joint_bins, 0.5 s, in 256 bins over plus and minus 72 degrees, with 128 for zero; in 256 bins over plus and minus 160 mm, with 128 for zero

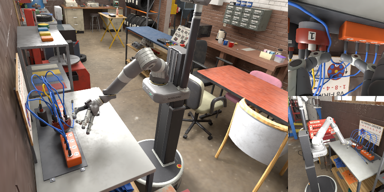R joints -50 57 -47 127 8 -75 -29, 701 114 119, 88 25 -40, -29 96 -4, 22, tips 0 -24 158, 30 125 157, 0 22 160, -30 124 157. Torso joints 844. Base. Camera 764 1181 904, -39 -77 -50, -91 41 7

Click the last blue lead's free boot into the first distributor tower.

152 128 105 113 51 120 144 37 128 128 128 128 128 128 128 128 128 128 128 128 128 128 128 128
